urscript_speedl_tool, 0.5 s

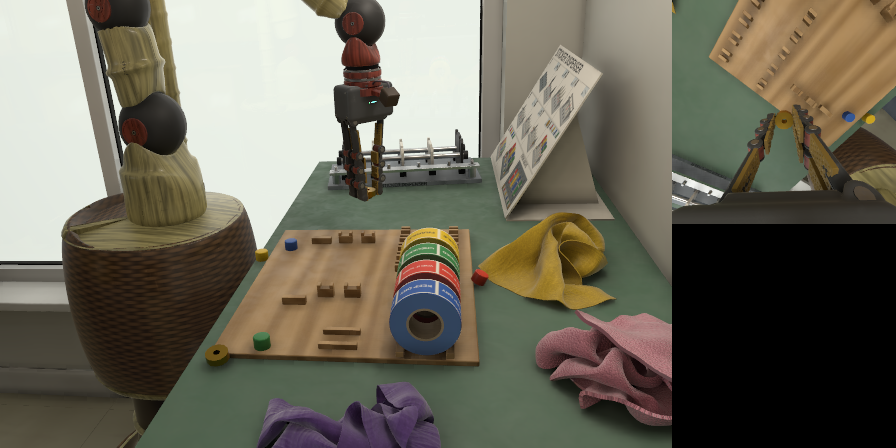R 32 352 1080, -1 100 -1, -85 -1 -53, 27. Camera 450, -3 36 93, 100 7 0

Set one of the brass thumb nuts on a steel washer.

speedl(in_tool([-0.065, -0.229, -0.020, -0.01, 0.00, -0.49]), a=5)
rq_move(254)
